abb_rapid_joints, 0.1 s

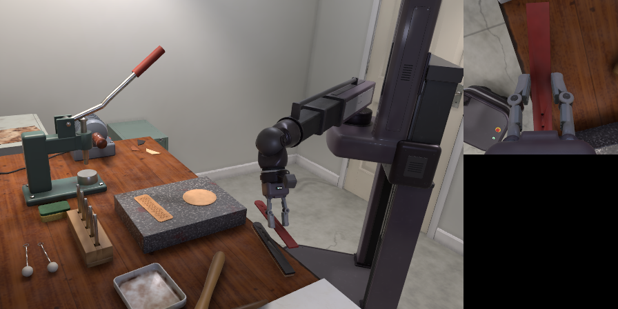R joints -69 132 132 22 -74 -55, 268 770 92, -23 39 -89, 86 51 0, 24. Torso joints 666. Camera 244 1585 589, 17 -91 -38, -98 -21 7
MoveAbsJ [-69.2,131.6,131.6,21.6,-73.9,-54.7], vmax, fine, tool0;
g_MoveTo 23.9;
Set_torso [666.3];

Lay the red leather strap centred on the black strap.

MoveAbsJ [-69.2,132.0,132.0,21.5,-73.9,-54.6], vmax, fine, tool0;
g_MoveTo 14.2;
Set_torso [660.0];
